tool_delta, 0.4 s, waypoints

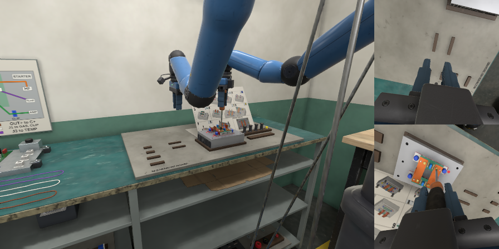R 170 155 878, 0 100 1, -49 0 -87, 30. L -49 170 893, -2 100 7, 43 7 -90, 24. Base. Camera 386, 0 28 96, 100 1 0

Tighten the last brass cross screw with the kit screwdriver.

R500500499500500400490 L499500500500500501500 B500500500
